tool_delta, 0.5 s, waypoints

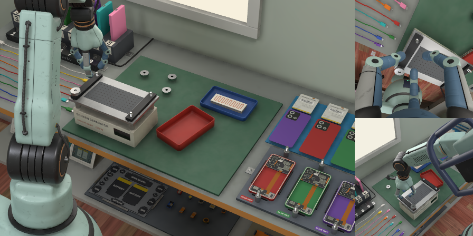R -274 1046 1412, 1 100 1, 86 0 -52, 39, tips 0 -28 146, 24 14 147, -24 14 146. Base. Camera 1222, -1 66 75, 100 2 0

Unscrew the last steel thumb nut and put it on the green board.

R429490507500500584499t500500500i500500500m500500500 B500500500
